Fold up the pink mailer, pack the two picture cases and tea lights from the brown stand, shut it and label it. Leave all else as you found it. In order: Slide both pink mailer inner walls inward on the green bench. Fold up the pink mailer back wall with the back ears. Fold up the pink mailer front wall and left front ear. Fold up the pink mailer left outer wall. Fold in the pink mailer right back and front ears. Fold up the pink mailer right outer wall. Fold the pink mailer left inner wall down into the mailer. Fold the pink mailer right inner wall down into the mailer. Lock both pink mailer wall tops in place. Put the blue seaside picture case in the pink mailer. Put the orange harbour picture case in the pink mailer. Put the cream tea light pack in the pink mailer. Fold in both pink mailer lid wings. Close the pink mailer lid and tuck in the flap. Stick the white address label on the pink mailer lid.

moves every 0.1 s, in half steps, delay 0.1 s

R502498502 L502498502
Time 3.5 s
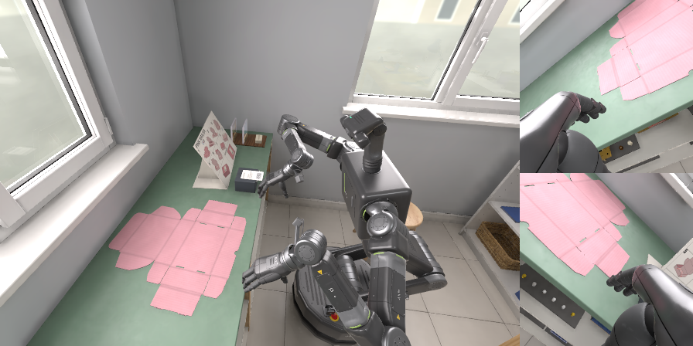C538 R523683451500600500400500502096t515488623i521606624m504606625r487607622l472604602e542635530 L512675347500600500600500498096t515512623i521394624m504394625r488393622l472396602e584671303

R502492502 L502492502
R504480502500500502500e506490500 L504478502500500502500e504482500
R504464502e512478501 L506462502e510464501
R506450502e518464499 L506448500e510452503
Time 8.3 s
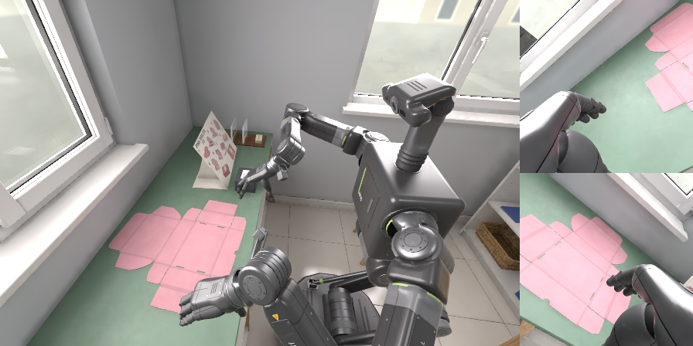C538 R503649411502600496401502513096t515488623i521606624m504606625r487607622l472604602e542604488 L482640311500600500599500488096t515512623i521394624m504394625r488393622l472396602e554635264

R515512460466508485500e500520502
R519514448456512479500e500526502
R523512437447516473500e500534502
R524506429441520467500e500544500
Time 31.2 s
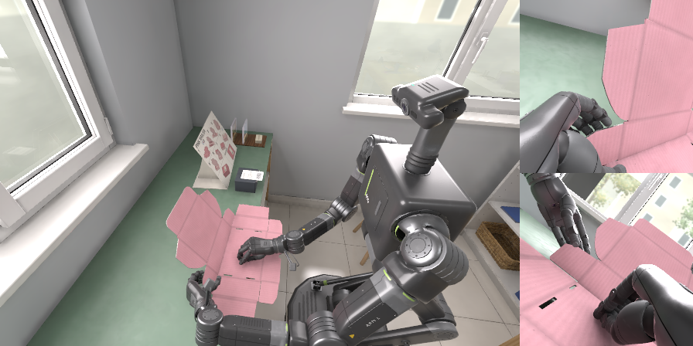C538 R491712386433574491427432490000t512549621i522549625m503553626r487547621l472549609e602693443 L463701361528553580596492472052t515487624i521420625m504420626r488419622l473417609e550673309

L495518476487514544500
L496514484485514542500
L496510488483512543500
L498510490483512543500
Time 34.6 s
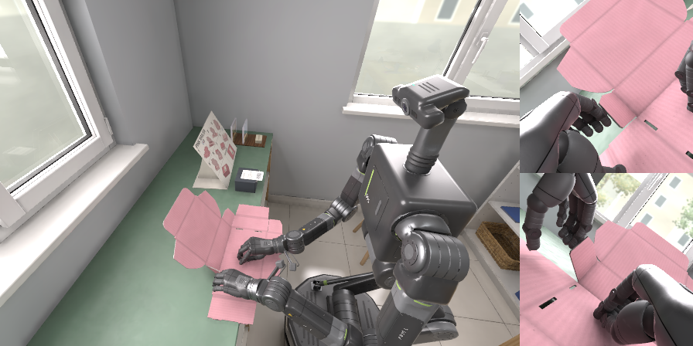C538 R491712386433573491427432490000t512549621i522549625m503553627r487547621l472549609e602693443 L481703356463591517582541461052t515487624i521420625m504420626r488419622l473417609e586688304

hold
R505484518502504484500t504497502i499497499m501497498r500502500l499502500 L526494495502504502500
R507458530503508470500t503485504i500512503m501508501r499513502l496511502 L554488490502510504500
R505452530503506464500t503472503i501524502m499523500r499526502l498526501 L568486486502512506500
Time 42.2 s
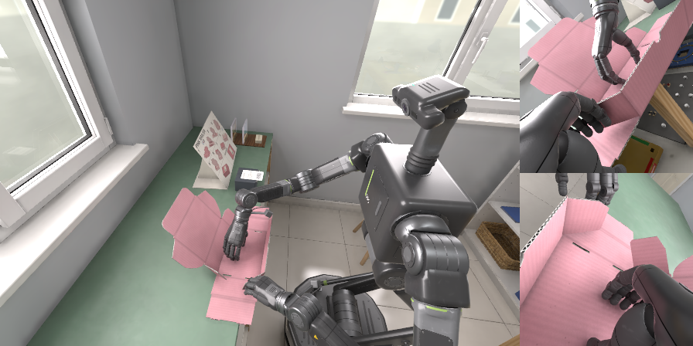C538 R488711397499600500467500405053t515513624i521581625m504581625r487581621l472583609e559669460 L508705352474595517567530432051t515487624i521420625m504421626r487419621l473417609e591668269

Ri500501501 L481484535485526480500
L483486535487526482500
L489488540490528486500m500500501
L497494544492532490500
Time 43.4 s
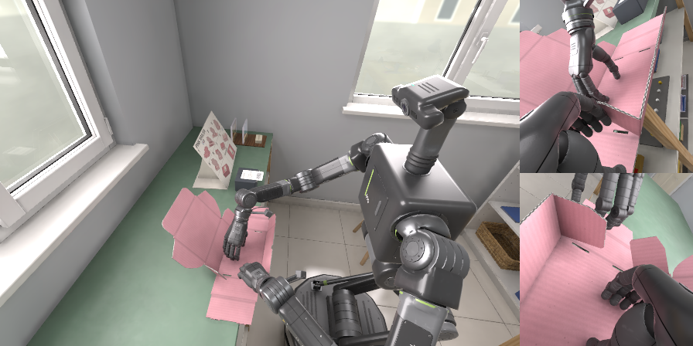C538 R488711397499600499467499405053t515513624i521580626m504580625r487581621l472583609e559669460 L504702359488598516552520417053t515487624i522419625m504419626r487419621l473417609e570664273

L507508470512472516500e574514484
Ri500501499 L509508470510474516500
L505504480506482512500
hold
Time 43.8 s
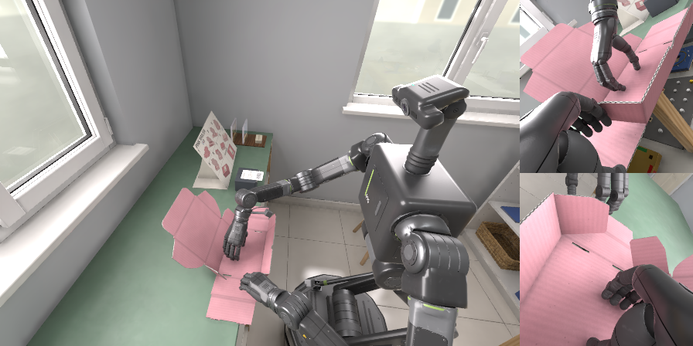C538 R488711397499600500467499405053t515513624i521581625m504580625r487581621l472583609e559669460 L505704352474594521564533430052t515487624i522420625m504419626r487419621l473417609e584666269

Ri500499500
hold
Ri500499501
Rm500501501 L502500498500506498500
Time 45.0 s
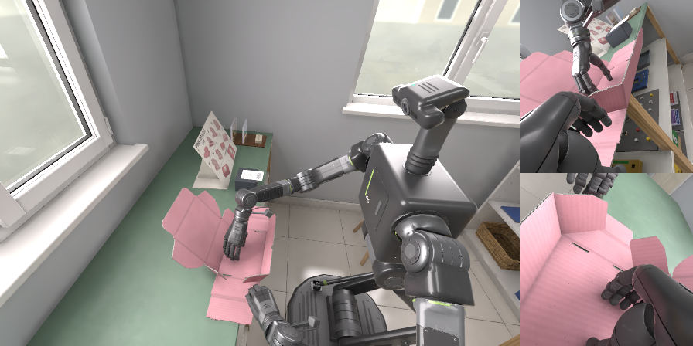C538 R488711397499600500467500406052t515513625i521580626m504580625r487581621l472583609e559668460 L511704341488594533529535411052t515487624i522420625m504419626r487419621l473417609e580648258

Rm499501500 L533552479536518507500
Rt500497500 L534570485542506509500
L526584491540496511500
Rm500501500 L518602499534488509500
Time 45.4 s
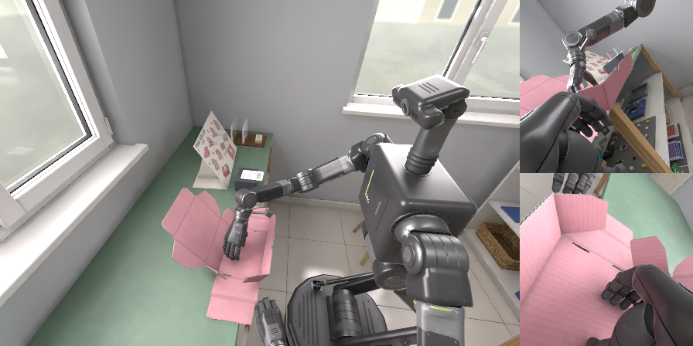C538 R488711397499600500467500406052t515513625i521580626m503580625r487581621l472583609e559669460 L518715337487580558518559421052t515487624i522420625m504419626r487419621l473417609e590660263

L504606510526484507500e516578580
L485598518518478505500e496564580
Ri500500499 L461572523510476504500
L437534530504476502500
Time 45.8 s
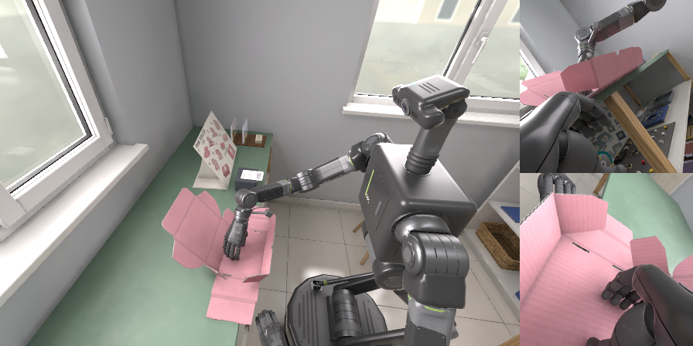C538 R488711397499600500467500406052t515513624i521580626m504581625r487581621l472583609e559669460 L517736339475567569524574437052t515487624i522420625m504419626r487419621l473417609e594678280

L437508528500480500500
Rm501500500 L462500517498488500500
Ri500500501
Rt500497500
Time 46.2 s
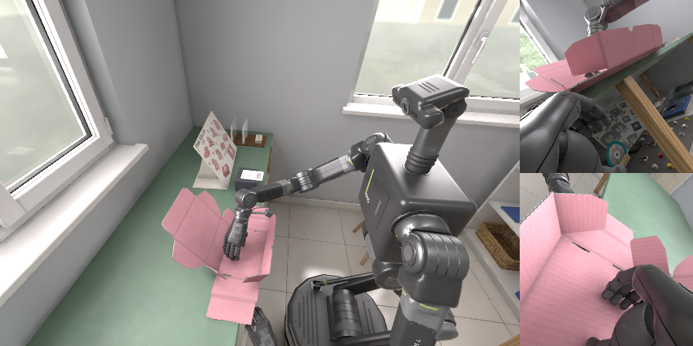C538 R488711397499600500467500406052t515513624i521580625m504581625r487581621l472583609e559668460 L507738344466566567530575441052t515487624i522420625m504419626r487419621l473417609e590683289

hold
hold
hold
L500496502
hold
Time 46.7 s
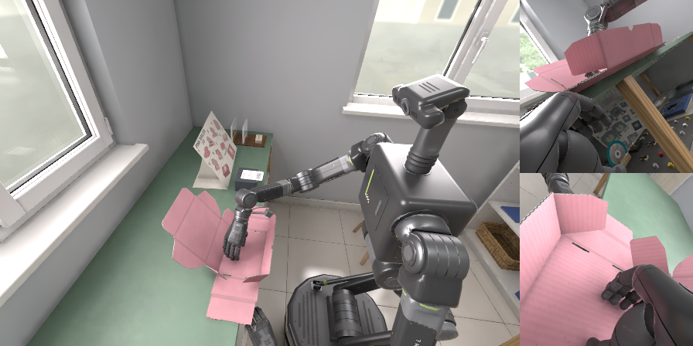C538 R488711397499600500467499406053t515513624i521580625m505581625r487581621l472583609e559668460 L507738343466567566530575441052t515487624i522420625m504419626r487419621l473417609e590683289

hold
hold
Ri501501500 L500462504
L500424506e523474453
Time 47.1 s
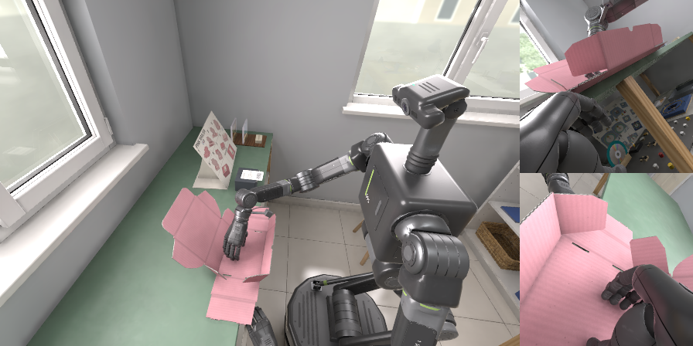C538 R488711397499600500467499406053t515513624i521580625m505581625r487581621l472583609e559668460 L507738344466567566530575441052t515487624i522420625m504419626r487419621l473417609e590683289

L498408506e518466443
Rm499499500 L490412510498502498500e505468454
L472428515498508498500e475476471
L455446519496512498500m501499499e448482486
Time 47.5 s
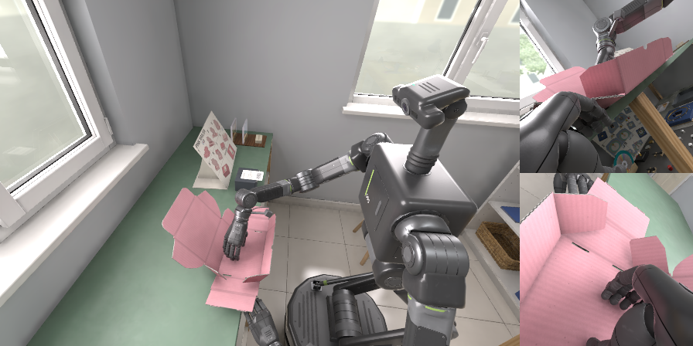C538 R488711397499600500467499406053t515513624i521580625m504581625r487581621l472583609e559668460 L506721345467568566530574440052t515487624i522420625m504420626r487419621l473417609e594677279

L447454526492516496500e430480492
L449454532488520496500e420472494
L455456539484526494500
Rm500500501 L461458543478528493500
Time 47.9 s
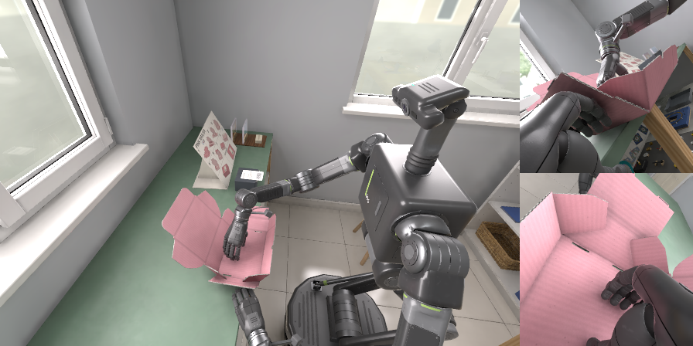C538 R488711397499600500467499406052t515513624i521580625m504580625r487581621l472583609e559668460 L497711350476572565525570433052t515487624i522420625m505421625r487419621l473417609e580672277

L467464549472530493500m500498500
L475470551470528495500i499499500m499498501
Ri500501501 L490480554474518497500t497497500
Rt499498501 L507492546482506499500t499499500
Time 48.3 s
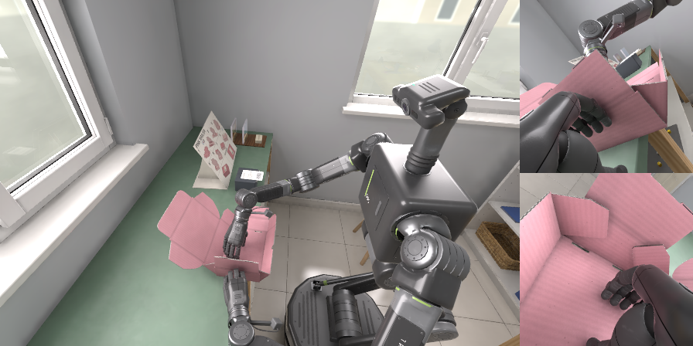C538 R487711397499600500467499406052t515513624i521580625m504580625r487581621l472583609e559668460 L491704358492584554512555417052t516488624i521420625m504421625r487419621l473417609e561664279

L532498505494490500500i500498500
Ri499502500 L557498464500478500500m500497500
Rm500501500 L579494450496468498500i501496500e585456409
Rt499498500 L589486457492466496500i501497500e575428406
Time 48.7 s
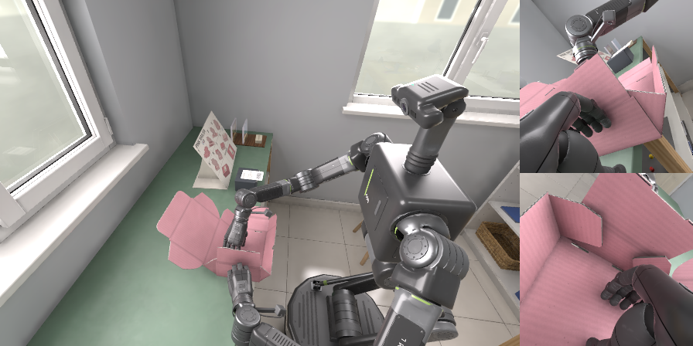C538 R487711397500600499467499405052t515513625i521580626m504580626r487581621l472583609e559668460 L496703359491588547517548414051t515487624i520421625m503419625r487419621l473417609e565661274

L577484474490470496500i500499500e552424426
L562488484490478494500m501501500e530432449
Rt500498500m501501500 L548490487492482494500
L546488487492482496500i500501500m500502500
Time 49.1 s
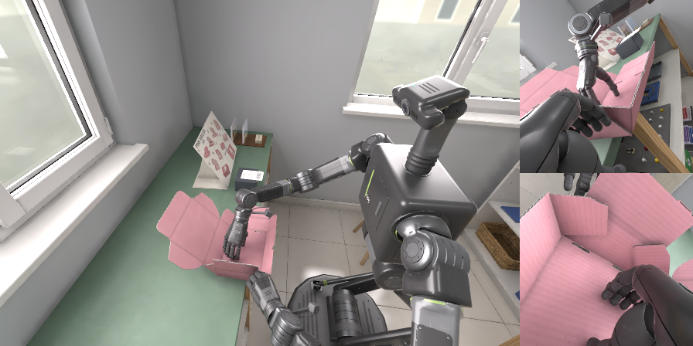C538 R488711397499600500467499406052t515514625i521581626m504580625r487581621l472583609e559669461 L512701352484591539536542417053t515487624i521419625m504418625r487419621l473417609e576646258

L546480499490486494500e525474481
L544474513488490492500m500501500e530502491
Ri500501499 L542472515486490492500e526514499
L529460533484496492500e500528512
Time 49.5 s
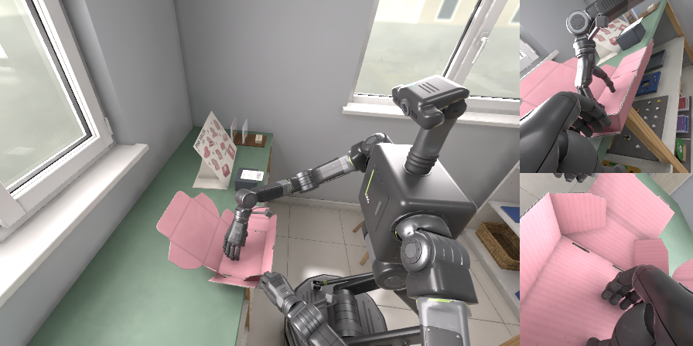C538 R488711397499600500467499405053t515514624i521581626m505581625r487581621l472583609e559669461 L522697351484594530546534418052t515487624i521420625m504420625r487419621l473417609e581640254

L516444562482506491500e457554537
Ri500499500 L504450558484510492500e445550542
Ri500499501 L501476530492508494500e469524523
Rm499500501
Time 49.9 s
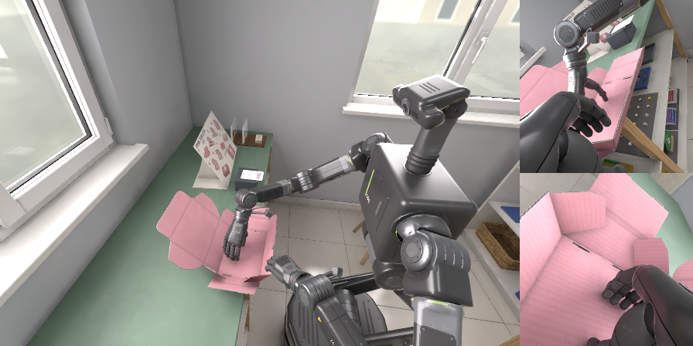C538 R488711397499600500467500406053t515513624i521581625m504581625r487581621l472583609e559668460 L527688359488597521547524415052t515487624i521420625m504420625r487419621l473417609e576649260

hold
hold
R502510510i501500500m499500500 L477496519496506498500
R500498514502502498500 L441490548490518496500
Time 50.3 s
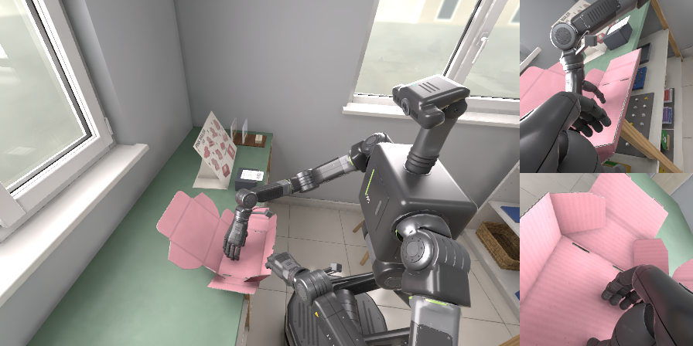C538 R488711397499600500467499405052t515513624i520580625m504580625r487581621l472583609e559668460 L527687360490598519546521414052t515487624i521420625m504420625r487419621l473417609e575649260

R501492530t501498500i501500500 L416486569486528494500
R506492552500502500500t501500500 L410486571486530494500
R510496568t500501500 L412490565488528496500
R514498570m501500500 L412498557488526498500
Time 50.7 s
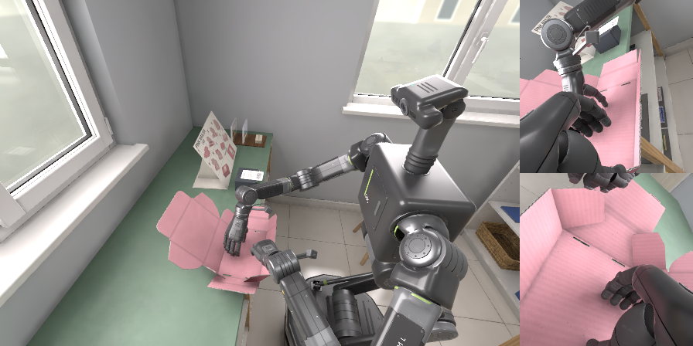C538 R488710403500600500466500406054t515512625i521580626m503581625r487581621l472583609e560668464 L512685372497599511531512406052t515487624i521420625m504420625r487419621l473417609e555656277

R514496570t500501500 L410506553488524500500
R512498568 L407514549488524500500
R508500552 L425538540490518500500
R505498524 L453570527494512500500
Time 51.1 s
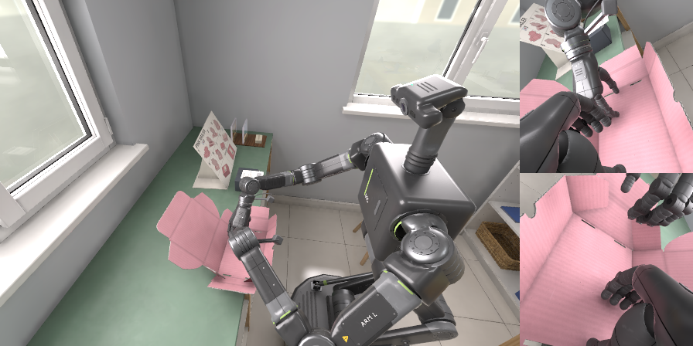C538 R490710418500600500466500406053t515513625i522580626m504581625r487581621l472583609e565668473 L492687383500600503513503401052t515487624i521420625m504420625r487419621l473417609e538654297

L480594511
L494602500
R500476510500504498500 L502588498
R497444532500512496500 L502564500
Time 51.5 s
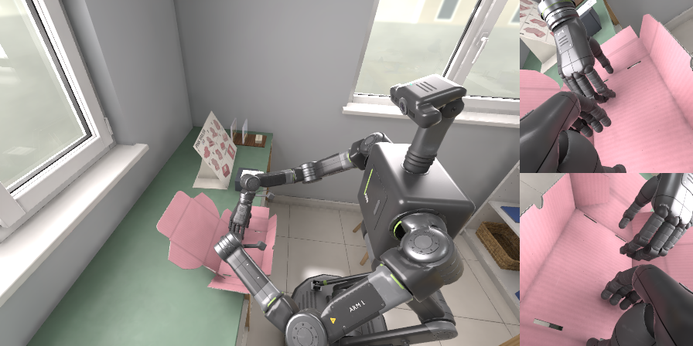C538 R491710421500600500466500406053t515513625i522580626m504581625r487581621l472583609e566668475 L485704386501600500507500400052t515487624i521420625m504420625r487419621l473417609e537659306

R491432550500522494500 L502538500
R486450554498534488500
R478466557498542484500
R474470557498544484500 Lt499497500m500499500
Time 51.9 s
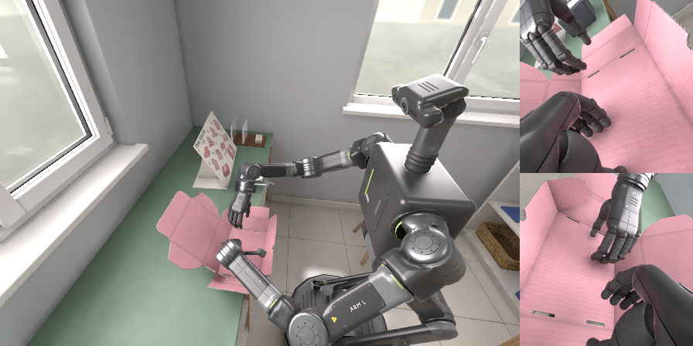C538 R489699430505600499452501412053t515513625i522580626m504581625r487581621l472583609e566664480 L485711387499600500507500400053t515489624i521420625m504420625r487419621l473417609e538661308

R476470559500542486500
R476470559500542486500
R476470557498542486500 Lt499496501i501499501m500498501
R476470557498544486500
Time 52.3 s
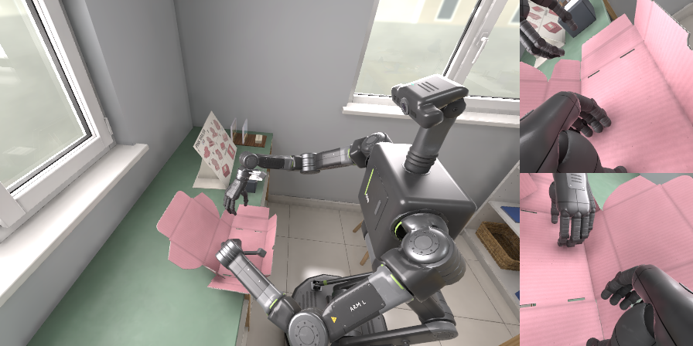C538 R484693442515599494428507431053t515513625i522580626m504581625r487581621l472583609e565660484 L485711387499600500507500400053t515489624i521420625m504420625r487419621l473417609e538661308

R467484551500540486500 Lt499495500
R455508541500534486500
R443534526502526488500
R434556512502518490500 Lt498494500
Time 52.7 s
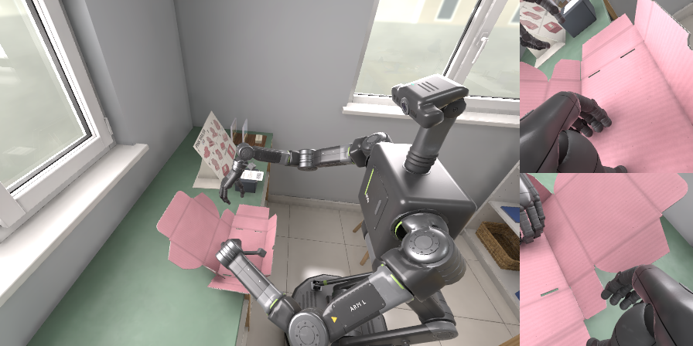C538 R478690453523597487412515455053t515513625i522580626m504581625r487581621l472583609e561656484 L485711387499600500507500400053t516488625i521420626m504420625r487419621l473417609e538661308

R456570497498504486500 Lm499499500
R498578484491494478500
R520558483491492480500 Li500499500
R514526490
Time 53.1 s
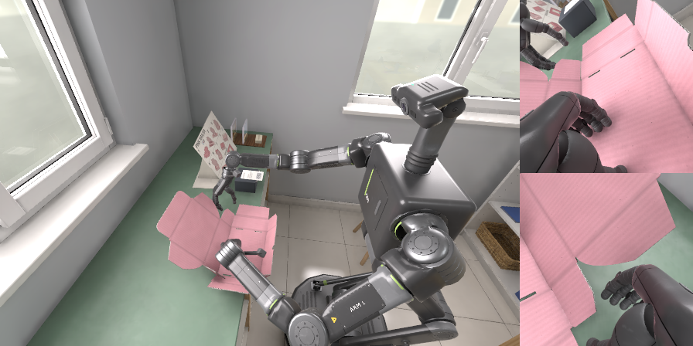C538 R470704453534593483412525459053t515513625i522580626m504581625r487581621l472583609e551652473 L485711387500600500507500400053t516488625i521420626m504419625r487419621l473417609e538661308

Lt497493499
hold
Lm501500500
hold
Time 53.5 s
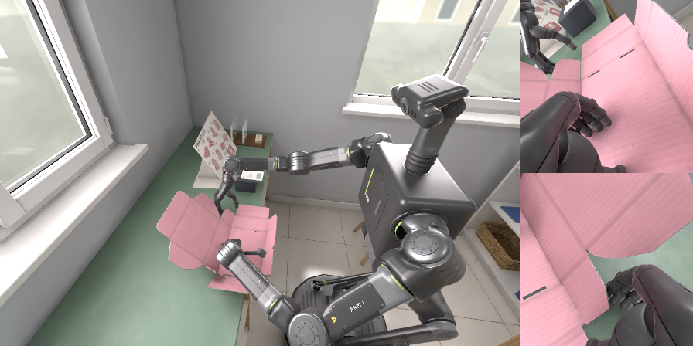C538 R472707451538591482414528457053t515513625i522580626m504581625r487581621l472583609e550652471 L485711387500600500507500400053t515487624i521420625m503419625r487419621l473417609e538661308

hold
R498500500 Lm500501501
Lt498494500
R498500500
Li500499500
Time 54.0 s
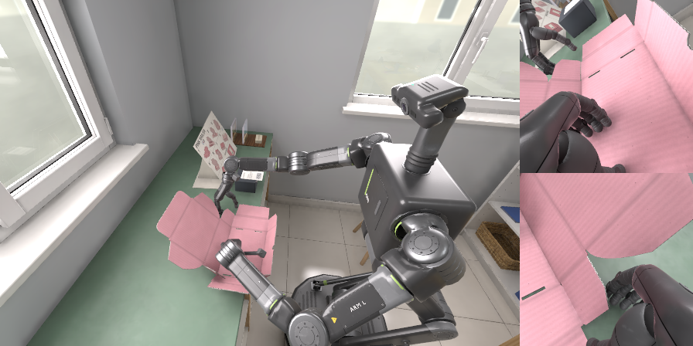C538 R472708452538591482414527457053t515513625i522580626m504581625r487581621l472583609e550652471 L485711387499600501507501400051t514486624i521420626m504419625r487419621l473417609e538661308

hold
R506496498498500500500
R528482493494498500500 Lt499495500
R550470487492496504500
R555468478498500516500e576548560 Lm500501500
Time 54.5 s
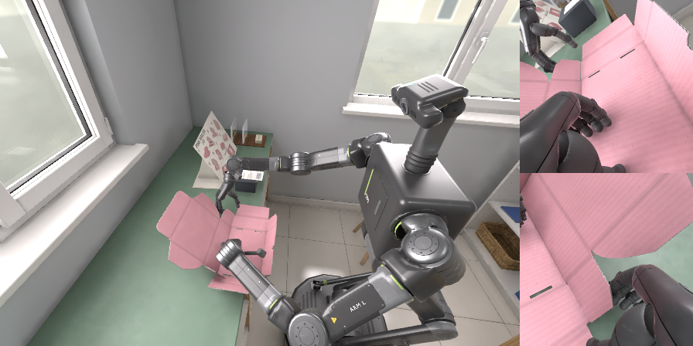C538 R474706451538591481414527456053t515513625i522580626m504581625r487581621l472583609e552654473 L485711387499600501507501400051t515486624i521420625m504419625r487419621l473417609e538661308

R553472472505508524500i499500500
R541482469505510530500
R525490471503508534500i500499500
R515496472503506536500
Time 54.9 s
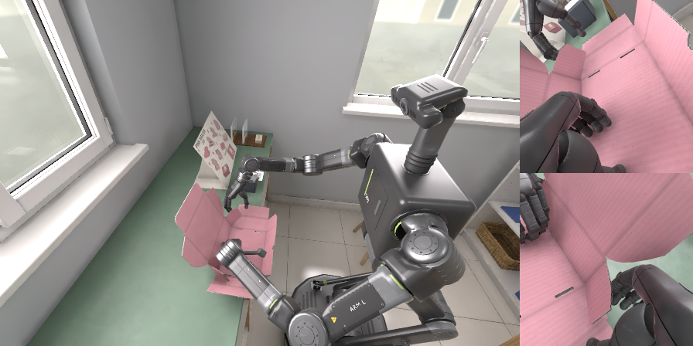C538 R484701446522596481409513460053t515513625i520581625m504581625r487581621l472583609e569663484 L485711387499600500507500400051t514487624i521420625m504420625r487419621l473417609e538661308

R511500474505506536500
R509500474505506536500
R509502474505506536500 Lt500495500
R509502474505506538500i501501500
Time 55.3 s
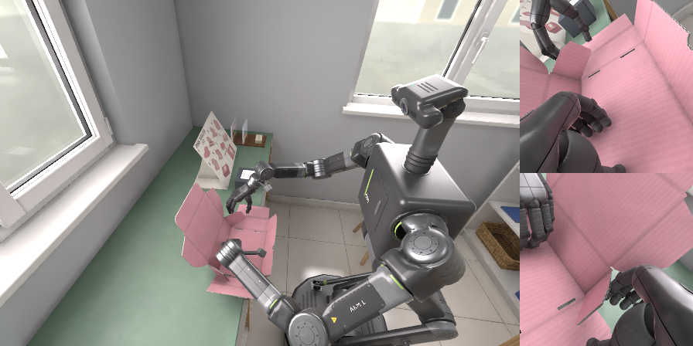C538 R485701440491598485407487465053t515513625i520579625m504581625r487581621l472583609e581670486 L485711387499600500507500400051t514486624i521420625m504420625r487419621l473417609e538661308

R509502474505506536500
R505504462503508530500
R497506450501512522500
R488506444498514514500 Lt500496500
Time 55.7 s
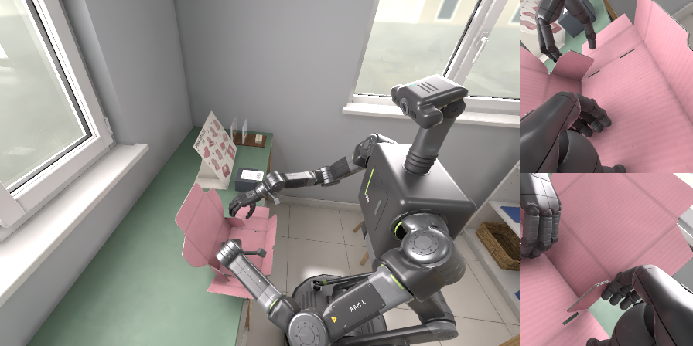C538 R486702434468594488411466470053t515513625i521580625m504581625r487581621l472583609e591678482 L485711387499600500507500400051t514486624i521420625m504420625r487419621l473417609e538661308

R486506446498514510500
R504500492498516506500
R528492551500518502500
R541490587500512500500i500501500 Li501499500
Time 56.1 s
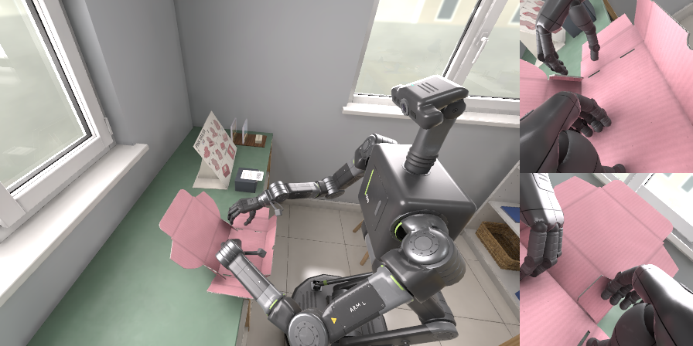C538 R486702429460591491411459481053t515513625i521580625m504581625r487581621l472583609e594685470 L485711387499600500507500400051t515486624i521419625m504419625r487419621l473417609e538661308

R543494589 Lt501497500m500501500
R560490564500498498500
R585480535502496496500
R600476515502494496500 Li500499500
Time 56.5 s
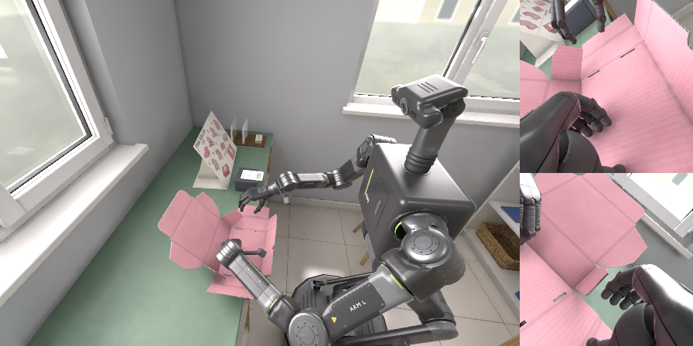C538 R498699445460592492410460483053t515513625i521581625m504581625r487581621l472583609e606681482 L485711387499600500507500400052t515486624i521420625m504420625r487419621l473417609e538661308

R604480507502494496500
R604488497500492498500
R602496487500490500500
R570500486500492500500
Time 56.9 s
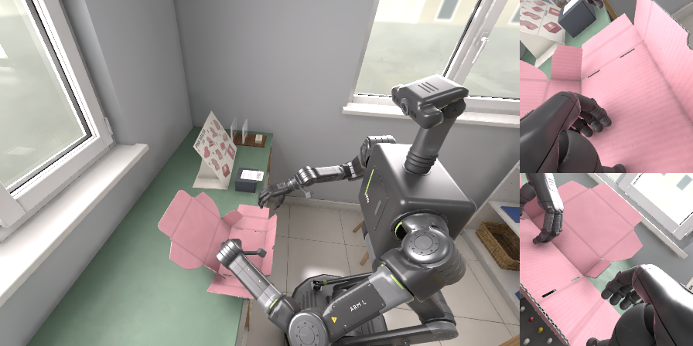C538 R520696446462592491411461478053t515513625i521581625m504581625r487581621l472583609e625674491 L485711387499600500507500400052t515486624i521420625m504420625r487419621l473417609e538661308

R530502493500496500500
R502502498
Lt502497500
hold
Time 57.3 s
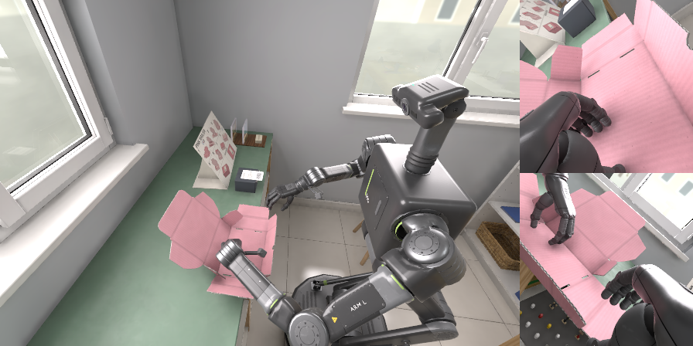C538 R527696444461592490412460476053t515513625i521581625m504581625r487581621l472583609e634670493 L485711387499600500507500400052t514486624i521419625m504420625r487419621l473417609e538661308

hold
R498500498 Lt502498501
Li500500501
R496502498 Lm500500501
Lt502498500
R498500498
hold
